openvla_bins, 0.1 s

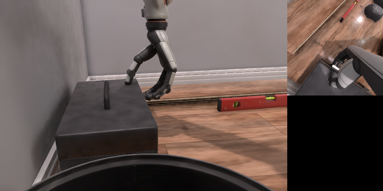R -11 -28 807, -59 78 18, 79 53 31, 57, tips 20 24 176, 30 102 178, 5 102 177, -18 101 173, -39 104 155. Camera 405, -3 -94 -33

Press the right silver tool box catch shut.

128 128 128 128 128 128 75 128 128 128 128 127 128 128 127 128 128 128 128 128 128 128
